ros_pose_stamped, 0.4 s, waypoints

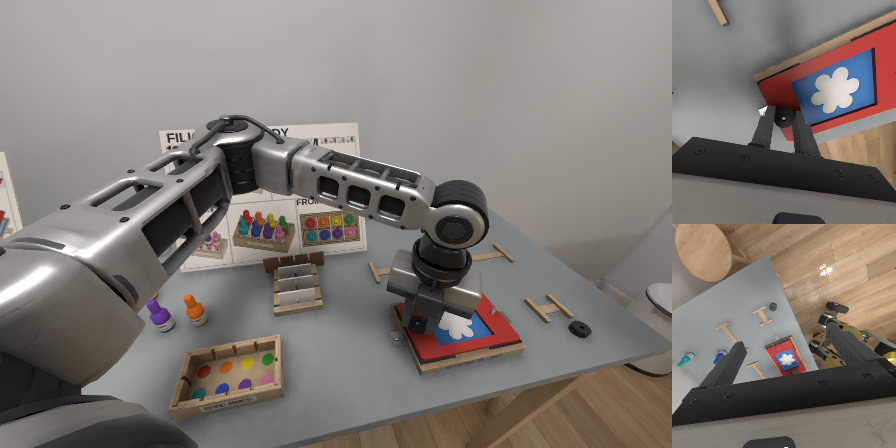R 494 -240 265, 0 0 -100, -89 -46 0, 110. L 379 35 42, 1 0 -100, 7 -100 0, 25. Base. Head 29 35. Camera 117 43 397, 72 39 -58, 48 -88 0
right_pose: {position: {x: 0.4935, y: -0.2400, z: 0.2654}, orientation: {x: -0.855, y: 0.519, z: 0.000, w: 0.000}}
right_gripper: {position: 0.1100}
left_pose: {position: {x: 0.3792, y: 0.0348, z: 0.0420}, orientation: {x: -0.999, y: -0.033, z: -0.004, w: 0.001}}
left_gripper: {position: 0.0248}
base: {forward: 0.0000, left: 0.0000, turn_left: 0.000}
head: {pan: 0.500, tilt: 0.618}

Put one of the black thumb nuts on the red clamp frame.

right_pose: {position: {x: 0.4935, y: -0.2404, z: 0.2653}, orientation: {x: -0.855, y: 0.519, z: -0.001, w: 0.000}}
left_pose: {position: {x: 0.3783, y: 0.0339, z: 0.0409}, orientation: {x: -0.906, y: 0.423, z: -0.001, w: 0.004}}
left_gripper: {position: 0.0358}
